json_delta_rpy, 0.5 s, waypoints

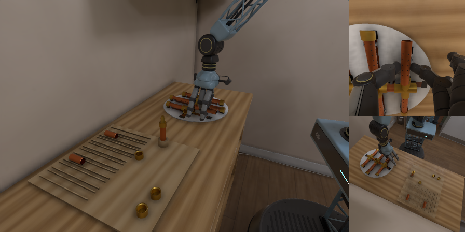R 594 -191 52, 1 3 -100, 26 97 3, 16, tips 0 -24 175, 30 94 177, 0 16 177, -30 100 174. Base. Camera 498 631 437, 25 -85 -47, -96 -29 1

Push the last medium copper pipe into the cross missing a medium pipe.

{"arm": {"position": {"x": 0.7, "y": 0.5, "z": -4.8}, "rotation": {"roll": -0.1, "pitch": -0.2, "yaw": 0.0}, "grip": 0.01, "thumb": {"thumb_x": 0.0, "thumb_y": 9.0, "thumb_z": -3.1}, "index": {"index_x": 0.0, "index_y": -0.2, "index_z": 0.1}, "middle": {"middle_x": 0.0, "middle_y": -12.6, "middle_z": -5.0}, "ring": {"ring_x": 0.0, "ring_y": -0.3, "ring_z": 0.2}}, "base": {"forward": 0.1, "left": 0.0, "turn_left": 0.0}}
